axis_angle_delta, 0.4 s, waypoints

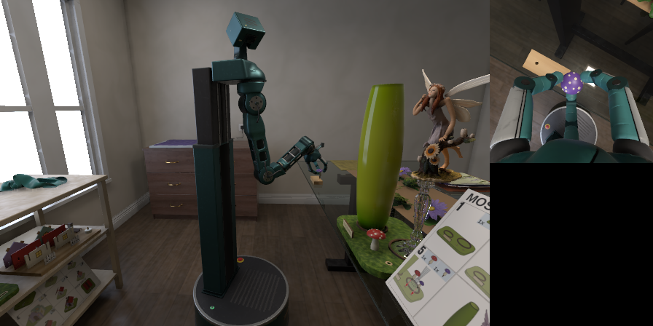R 374 329 91, 38 37 -85, 30 -92 -27, 25, tips 0 -24 152, 22 13 152, -12 7 152. Base. Camera 415 -1021 458, -34 91 -24, 94 34 -2

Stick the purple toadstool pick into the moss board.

position: 2.3 -9.9 0.8; rotation: -0.04 -0.02 -1.00 8.8; gripper: 1.0; thumb: 0.0 1.3 -0.5; index: -1.6 -1.0 -0.7; middle: 1.5 -0.8 -0.8
base: 0.0 0.0 0.0
